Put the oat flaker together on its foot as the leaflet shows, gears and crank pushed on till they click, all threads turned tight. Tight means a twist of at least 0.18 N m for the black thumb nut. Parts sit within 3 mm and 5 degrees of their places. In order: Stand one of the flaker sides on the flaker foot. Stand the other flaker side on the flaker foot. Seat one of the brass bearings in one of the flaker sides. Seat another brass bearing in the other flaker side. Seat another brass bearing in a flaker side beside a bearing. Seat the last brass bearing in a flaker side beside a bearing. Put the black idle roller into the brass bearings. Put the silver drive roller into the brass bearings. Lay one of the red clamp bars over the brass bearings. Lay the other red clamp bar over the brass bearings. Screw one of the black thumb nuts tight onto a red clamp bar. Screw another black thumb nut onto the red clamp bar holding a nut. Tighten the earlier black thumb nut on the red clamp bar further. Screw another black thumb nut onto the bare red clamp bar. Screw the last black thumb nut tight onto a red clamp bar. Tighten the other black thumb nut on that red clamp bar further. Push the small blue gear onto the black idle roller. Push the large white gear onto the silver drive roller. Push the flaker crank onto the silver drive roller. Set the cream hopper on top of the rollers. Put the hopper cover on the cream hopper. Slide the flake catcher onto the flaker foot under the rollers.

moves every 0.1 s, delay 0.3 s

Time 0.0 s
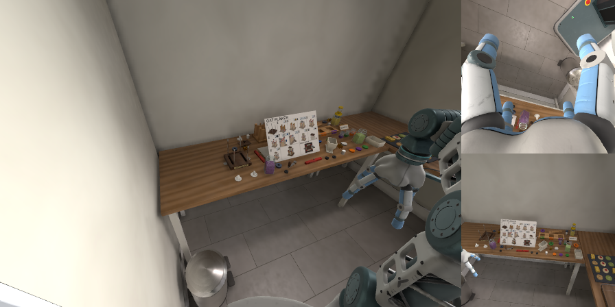C537 R619608337500600500400500508160t500407658i593500658m500593658r407500658e584552277 E505537

hold
R500497500
R500490500e500491500
R500482500e500482500
R500475500e499477500
R500474500e499477501
R500475500e500477500
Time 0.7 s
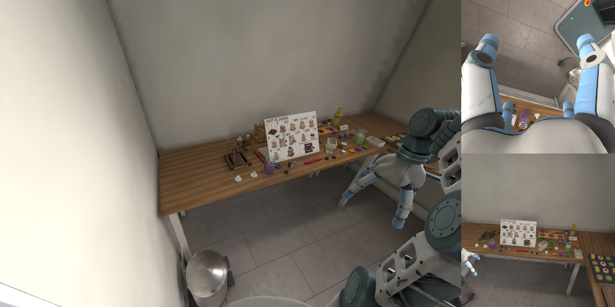C537 R619608337500600500400500508160t500407658i593500658m500593658r407500658e584553277 E505537

R500480500e502478500
R500489500e502486500
hold
hold
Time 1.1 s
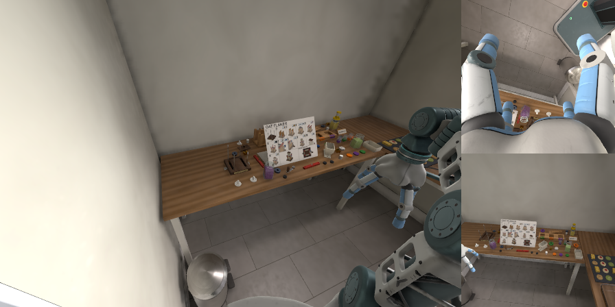C537 R619607337500600500400500508160t500407658i593500658m500593658r407500658e584553277 E505537

hold
hold
B501500499
B508500492
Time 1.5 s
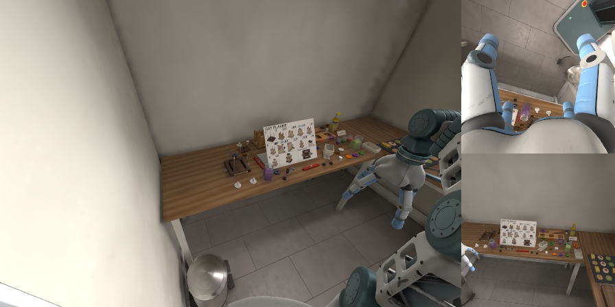C537 R619608337500600500400500508160t500407658i593500658m500593658r407500658e584552277 E505537

B521500480
R501501502 B534499467
B544498457
B552498450
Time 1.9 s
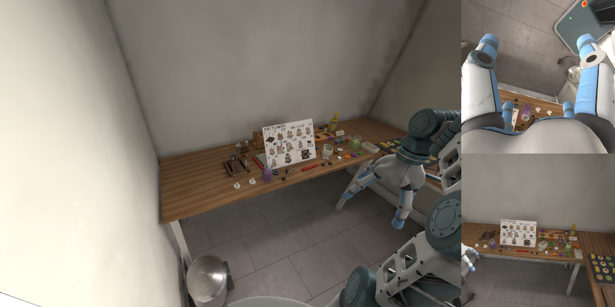C536 R619608338500600500400500508160t500407658i593500658m500593658r407500658e584552277 E505537

B557497446
B559497444
R501500499 B558497447
B553498452
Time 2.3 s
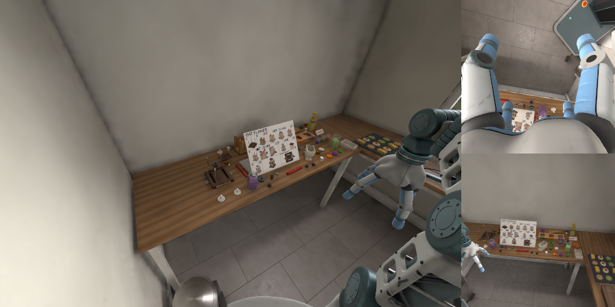C537 R619608337500600500400500508160t500407658i593500658m500593658r407500658e583552275 E505537

B545498459
B534499468
R500499499 B521499480
R499499499 B509499493
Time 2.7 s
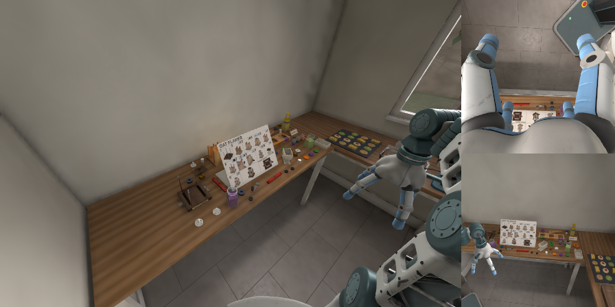C537 R619608337500600500400500508160t500407658i593500658m500593658r407500658e583552274 E505537

R498499499 B506500502
R499499500 B513500507
B524500511
B534500515
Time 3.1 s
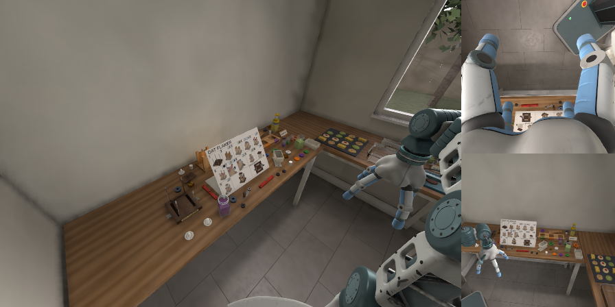C537 R619608337500600500400500508160t500407658i593500658m500593658r407500658e584552277 E505537

B542500519
B549501521
R499500501 B556501524
B561501525
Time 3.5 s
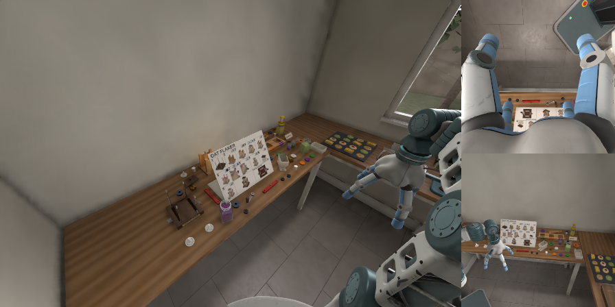C537 R619608338500600500400500508160t500407658i593500658m500593658r407500658e584552274 E505537

B564501526
B565502528
B566502528
B565502526
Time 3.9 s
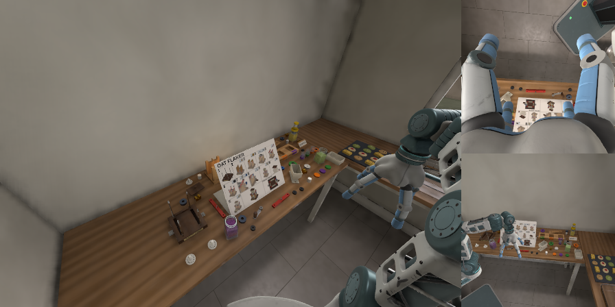C537 R619608338500600500400500508160t500407658i593500658m500593658r407500658e584552273 E505537

B561501523
B557501522
B552501521
B545501519
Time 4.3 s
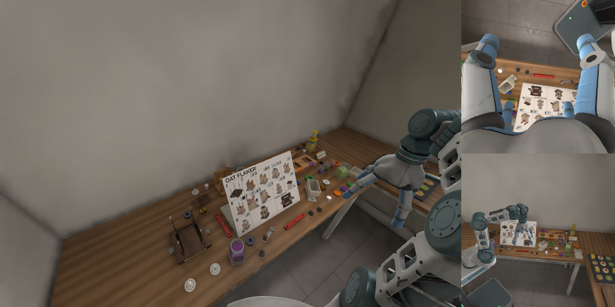C537 R619608337500600500400500508160t500407658i593500658m500593658r407500658e584552273 E505537

B536501515
R501499498 B527501511
B518500506
B508500501
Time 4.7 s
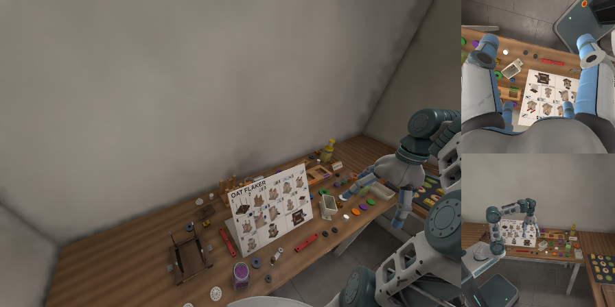C537 R619608337500600500400500508160t500407658i593500658m500593658r407500658e584552274 E505537

hold
hold
hold
hold
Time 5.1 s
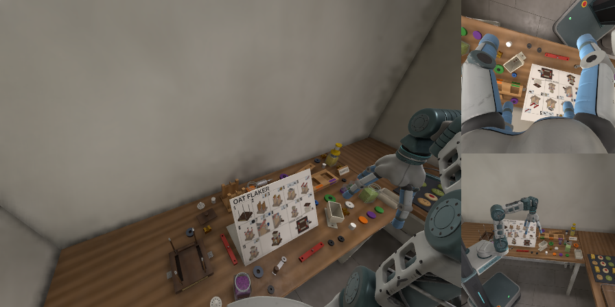C537 R619608337500600500400500508160t500407658i593500658m500593658r407500658e584552277 E505537

hold
E501501
E514512
E541536
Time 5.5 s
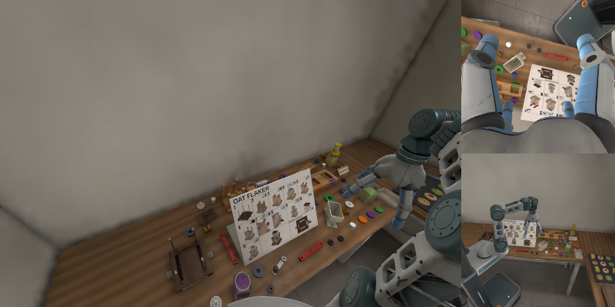C537 R619608337500600500400500508160t500407658i593500658m500593658r407500658e584552277 E505537

E572562
E593580
E593580
E572562
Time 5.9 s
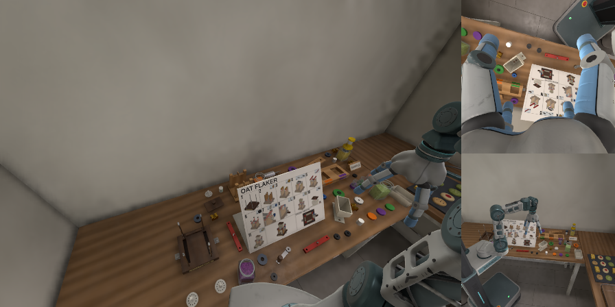C542 R629606326500600500402500518160t500407658i593500658m500593658r407500658e589550269 E511542

hold
hold
hold
hold
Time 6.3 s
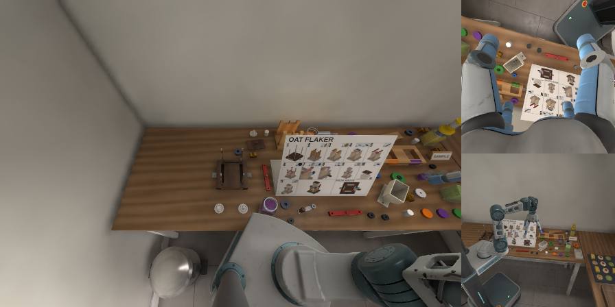C560 R656600277500600500415500552160t500407658i593500658m500593658r407500658e597544239 E532560

hold
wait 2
R498500499t500511500i490500500m500490500r510500500
R495500500t500512500i488500500m500488500r512500500e492499504
R490501506t500511500i489500500m500489500r511500500e487499508
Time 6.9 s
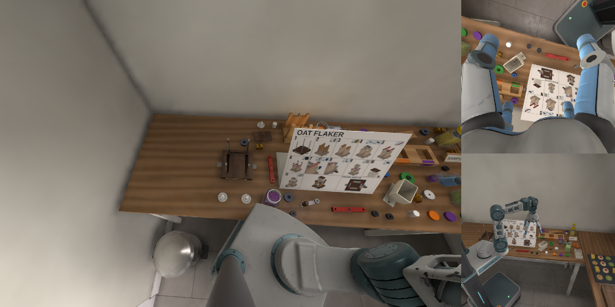C562 R657600272500600500417500555160t500407658i593500658m500593658r407500658e597543236 E534562

R485502516500501500500t500510499i490500499m500490499r510500499e485500505
R479504528t500511500i489500500m500490500r511500500
R475505538500502500500t500511500i489500500m500489500r511500500
R474506545500503500500t500512500i489500500m500489500r511500500
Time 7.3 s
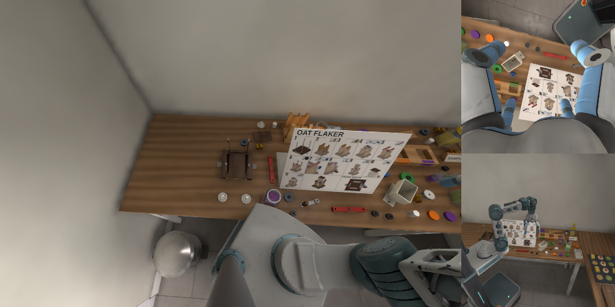C562 R654600274500600500417500556143t500419658i581500658m500581658r419500658e594543237 E534562

R473507548t500511500i489500500m500489500r511500500
R473508548500502500500t500511500i489500500m500489500r511500500
R473508548500502500500t500512500i489500500m500489500r511500500
R473508548500502500500t500512500i489500500m500489500r511500500
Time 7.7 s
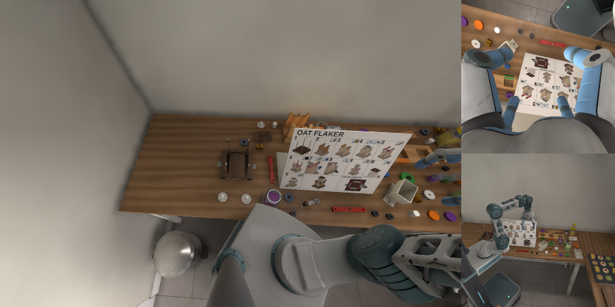C562 R644603290500600500419500558115t500434658i568500658m500569658r432500658e590543241 E534562

R473508548500502500500t500512500i488500500m500488500r512500500
R473508548501502500500t500512500i488500500m500488500r512500500
R473508548501502500500t500512500i488500500m500488500r512500500
R473508548501503500500t500513500i487500500m500487500r513500500
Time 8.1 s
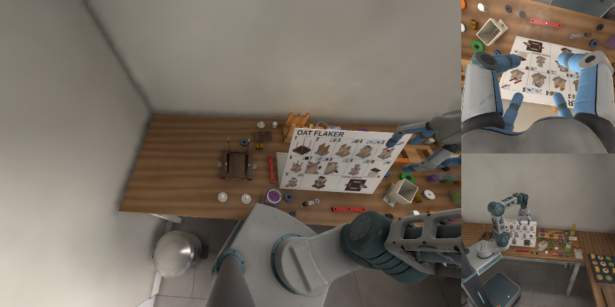C562 R632606311500600500421500561088t500449658i556500658m500556658r444500658e590543251 E534562

R473508548t500511500i487500500m500487500r513500500
R473508547500502500500t500506500i487500500m500487500r513500500
R474508547500502500500t500505498i493500498m500493498r507500498
R474508548501502500500t500515494i479500491m500479491r521500491
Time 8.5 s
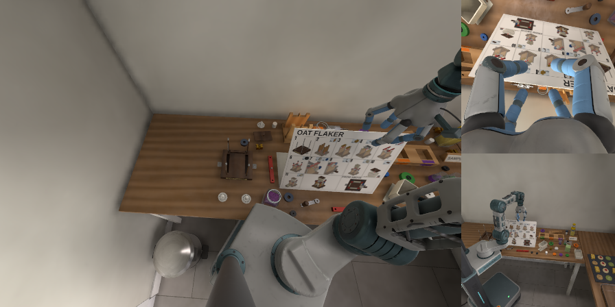C562 R620610331500600500423500564058t500464658i541500658m500541658r459500658e590544264 E534562

R473508548501502500500t500505499i493500498m500493498r507500498
R473508547501503500500t500508497i485500495m500485495r515500495
R474511546t500492503i508500504m500508504r492500504
R477518542501502500500
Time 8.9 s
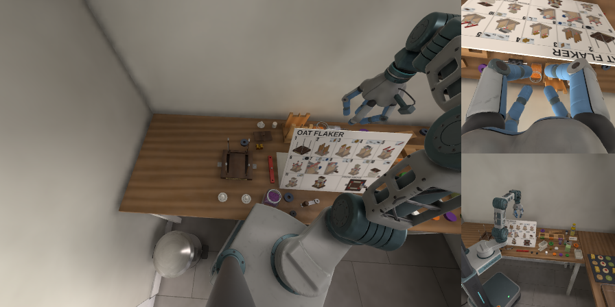C562 R609613352500600500425500566029t500476654i525500654m500525654r476500654e588546281 E534562

R479527538501502500500
R480534535501502500500
R481539533501502500500
R483541532501503500500
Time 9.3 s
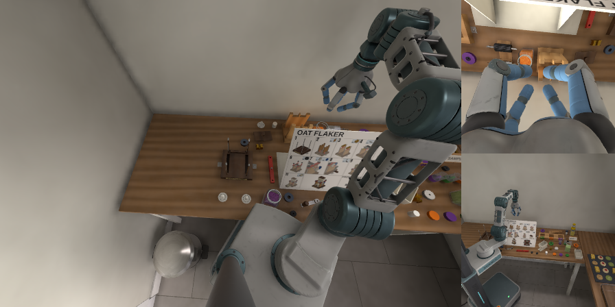C562 R598619371500600500427500569037t500471657i527500656m500528656r473500656e584551298 E534562

R484542530
R486541526501502500500
R489538520
R494528511
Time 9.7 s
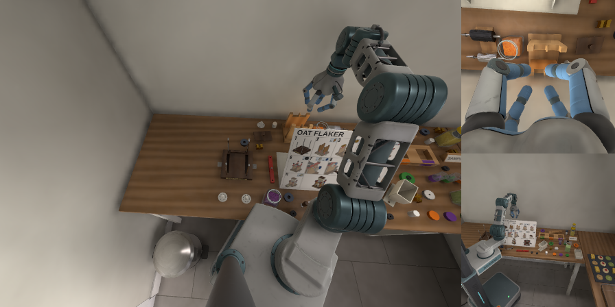C562 R590636385500600500430500571041t500470657i530500657m500530657r470500657e581559313 E534562

R498518505
R500509501
hold
hold
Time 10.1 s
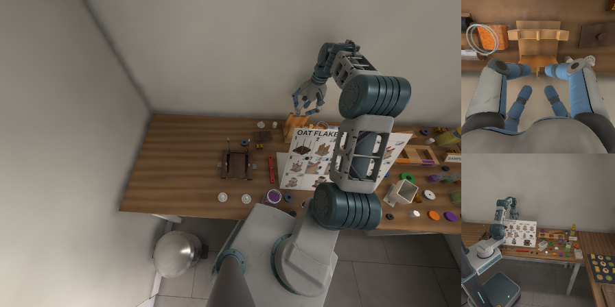C562 R586650392500600500431500572041t500470657i530500657m500530657r470500657e578567322 E534562

hold
hold
R500504500
R500509499
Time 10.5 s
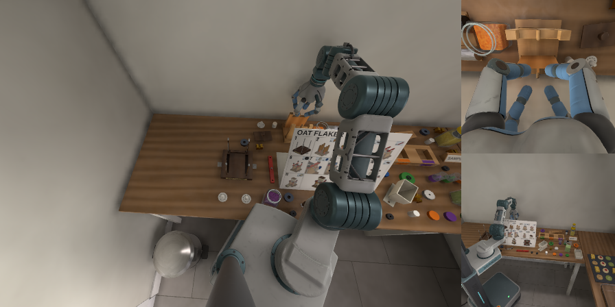C562 R586652392500600501431499572041t500470657i530500657m500530657r470500657e578567323 E534562

R501515499
R501519500
R500521500
R500519500
R500514499
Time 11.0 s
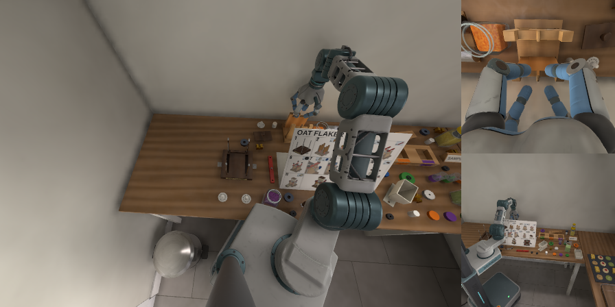C562 R586655392500600501431499572041t500470657i530500657m500530657r470500657e579568323 E534562

R500510499
R500505500
hold
hold
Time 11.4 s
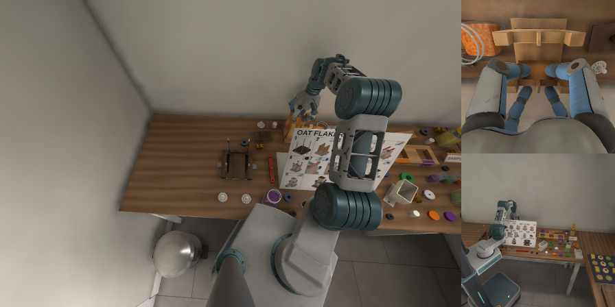C562 R586663392500600501431500572041t500470657i530500657m500530657r470500657e579571325 E534562

hold
Rt500511500i489500500m500489500r511500500
hold
Rt500512500i489500500m500488500r512500500
Rt500501499i498500499m500498499r502500499
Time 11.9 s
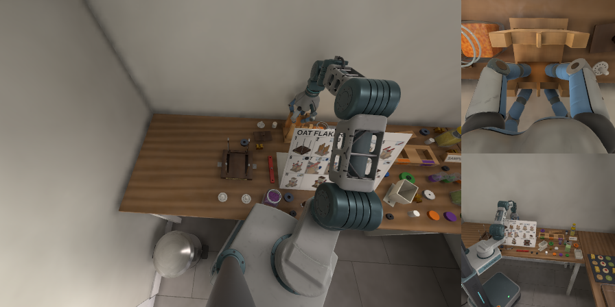C562 R586664392500600501431499572041t500470657i530500657m500530657r470500657e579571326 E534562

Rt500505497i491500495m500491495r509500495
Rt500510493i483500490m500483490r517500490
Rt500513493i480500489m500480489r520500489
Ri482500490m500482490
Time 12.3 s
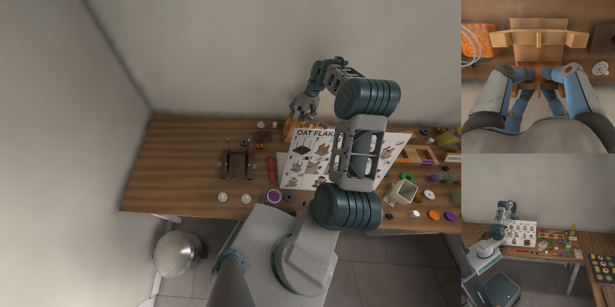C562 R586664392500600501431499572024t500479658i521500658m500522658r478500658e579571326 E534562

hold
hold
R500495500
R500490500
R499482499
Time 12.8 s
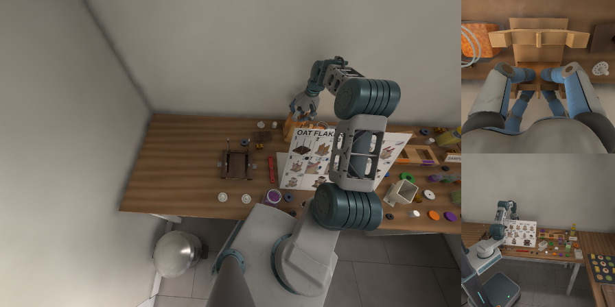C562 R586664392500600501431499572020t500481656i519500656m500520656r480500656e579571326 E534562

R498475498500498500500
R494468494500493500500
R490462491500488500500
R487458488500484500500
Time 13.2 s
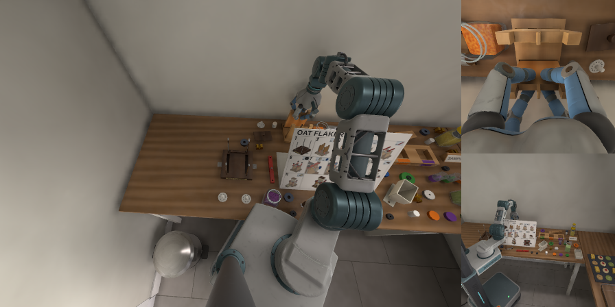C562 R586659392500600501431499572020t500481656i519500656m500520656r480500656e579570324 E534562

R485456487500481500500
R484456486499480500500
R483456486499481500500
R482459485500481500500
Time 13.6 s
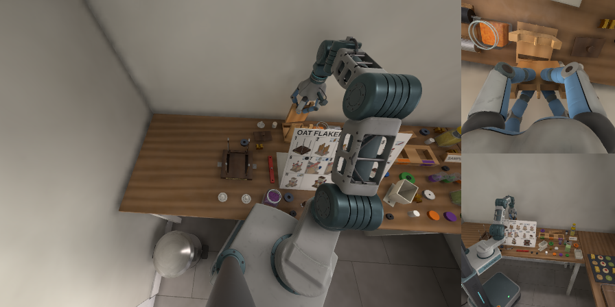C562 R581643388500600502418499557020t500481656i519500656m500520656r480500656e577562318 E534562

R480463483500480500500e496489481
R475474478500480500500e496489479
R471485474500481500500e494487477
R466493471500481500500e493487475
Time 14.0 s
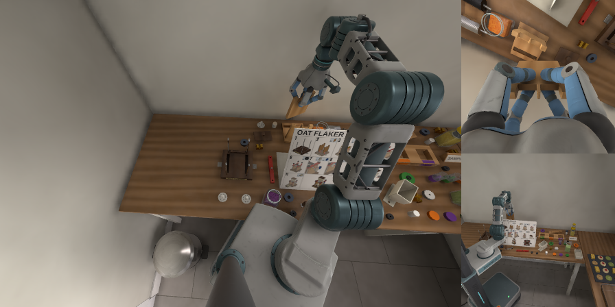C562 R574625382500600502405499532020t500481656i519500656m500520656r480500656e574555310 E534562

R464497469500480500500
R463499468500480500500
R463500468499481500500
R462500468499481500500
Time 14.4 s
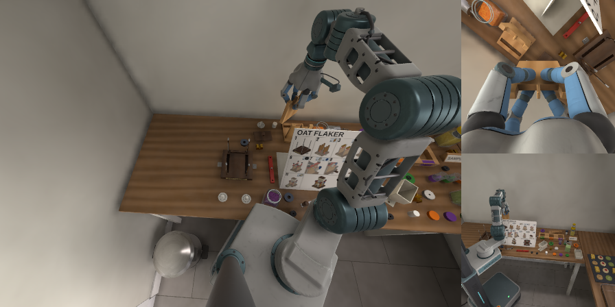C562 R561619370500600502400500503020t500481656i519500656m500520656r480500656e572550299 E534562

R463500468500481500500
R463499468500480500500
R463499468500480500500
R463500468500481500500
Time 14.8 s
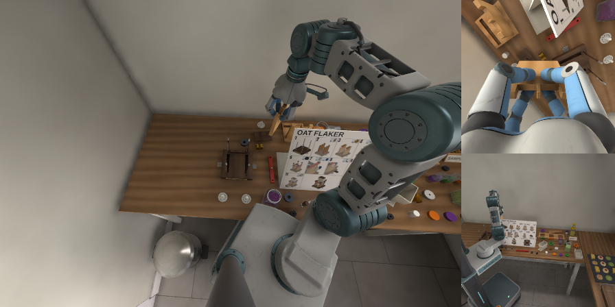C562 R545619357500600502403500474020t500481656i519500656m500520656r480500656e569546289 E534562

R464501469500481500500
R468507472499483500500
R474517478499487500500
R484532487500492500500
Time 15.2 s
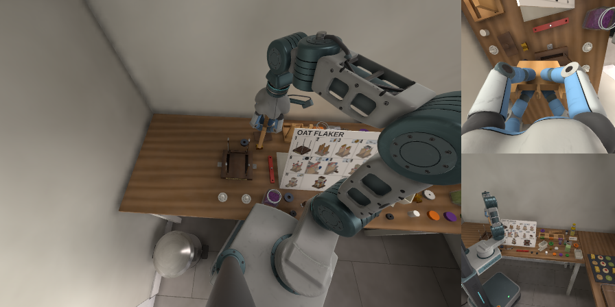C562 R529619343500600503415501448020t500481656i519500656m500520656r480500656e568544281 E534562

R493544494500496501500
R498552498
R501554500
R501550500500500500500t500510495i483499491r518499490
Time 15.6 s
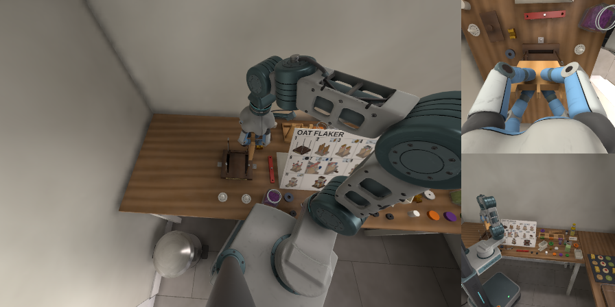C562 R520629335500600503425502434020t500481656i519500656m500520656r480500656e566544280 E534562

R501544500i483499491r518499490
R501531500i483499491r518499490
R501518500i483499491r518499490
Ri483499491r518499490
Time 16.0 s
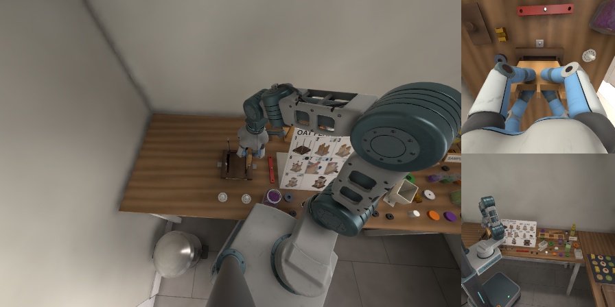C562 R519651334499600502426501433020t500481656i519500656m500520656r481500656e560546287 E534562

R500501500i483499491r518499490
Ri483499491r518499490
Ri483498491r518498490
R500500500i483498491r518498490
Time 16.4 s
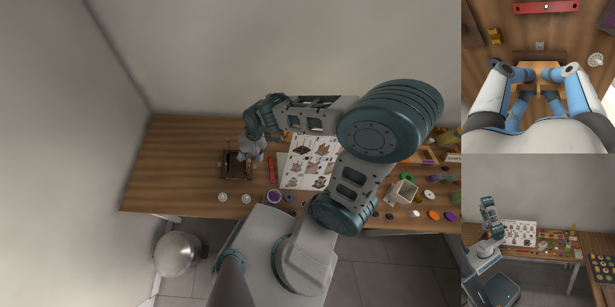C562 R519658334499600502425501433020t500481656i519500656m500520656r481500656e557548290 E534562

R500501500500500501500i483498491r518498490
R499502499i483498491r518498490
R499502499500500501500i483498491r518498490
Ri483498491r518498490
R501501500i483498491r518498490
R501500500i483498491r518498490
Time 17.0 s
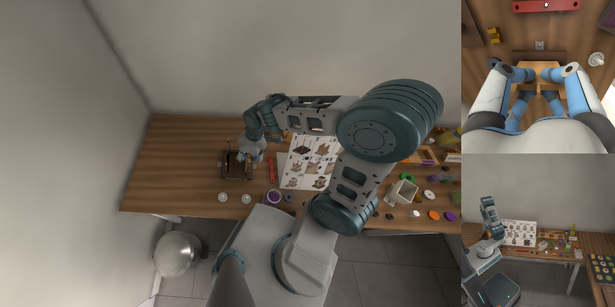C562 R519659334498600502425500433020t500481656i519500656m500520656r481500656e557548291 E534562

Ri483498491r518498490
Ri483498491r518498490
R500500500i483498491r518498490
R500501500i483498491r518498490
R500502500i483498491r518498490
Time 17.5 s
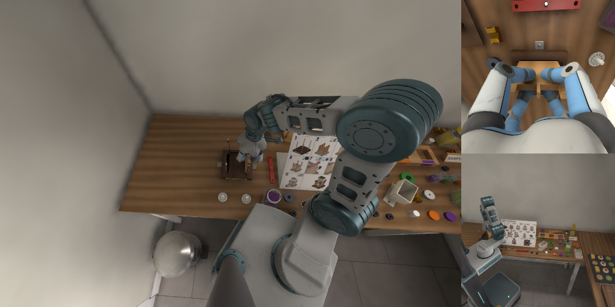C562 R519659334498600502425500433020t500481656i519500656m500520656r481500656e557548291 E534562

R500503499i483498491r518498490
R500504499i483498491r518498490
R500503499i483498491r518498490
R500501499i483498491r518498490
R500501499499500500500i483498491r518498490
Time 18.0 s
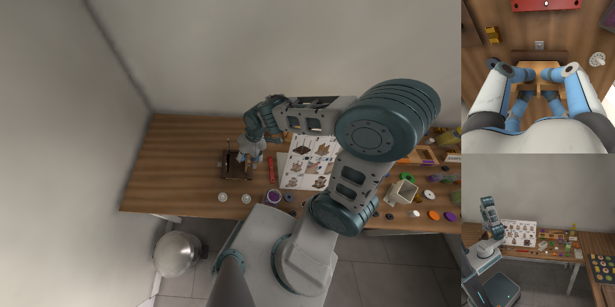C562 R519660334498600502425500433020t500481656i519500656m500520656r481500656e556548291 E534562

R500501499i483498491r518498490
R500503500499500500500i483498491r518498490
R500504501i483498491r518498490
R500503501499500500500i483498491r518498490
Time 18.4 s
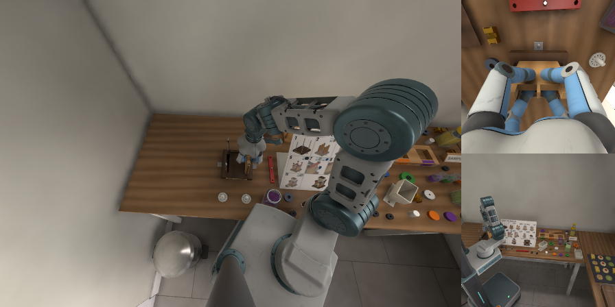C562 R519661334498600502425500433020t500481656i519500656m500519656r481500656e556548292 E534562

Ri483498491r518498490
Ri483497491r518497490
Ri483497491r518497490
R500500500i483497491r518497490
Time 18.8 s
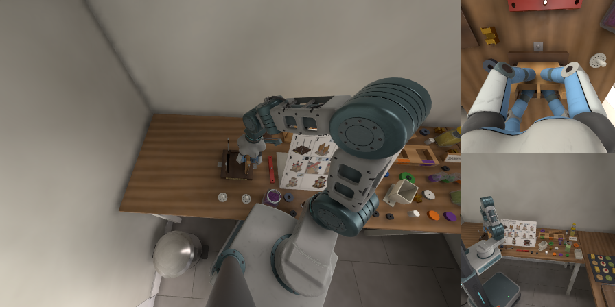C562 R519663334498600501425499433020t500481656i519500656m500519656r481500656e555549293 E534562

R500504501i483497491r518497490
R500508501499500499500i483497491r518497490
R500507501i483497491r518497490
Ri483497491r518497490
Ri483497490r518497490
